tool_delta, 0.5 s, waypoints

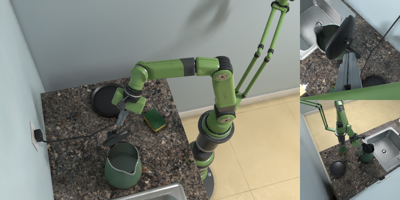R -35 1106 524, -31 82 -48, -94 -19 28, 0. Camera 1377, 6 86 50, 100 -7 0

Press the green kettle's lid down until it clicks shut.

R537437546500500500501
